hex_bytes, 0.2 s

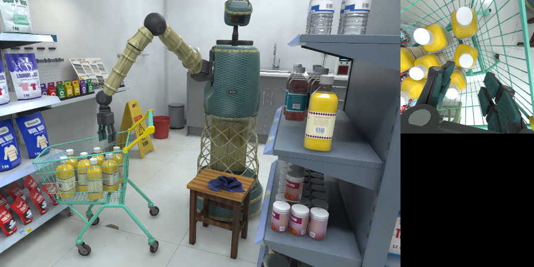R -519 515 1543, 1 100 0, 90 -1 -43, 55. Base. Camera 1195, 1 29 96, 100 -2 0

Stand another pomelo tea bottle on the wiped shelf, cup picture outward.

8217AD9AF7FB80281F81E800800800
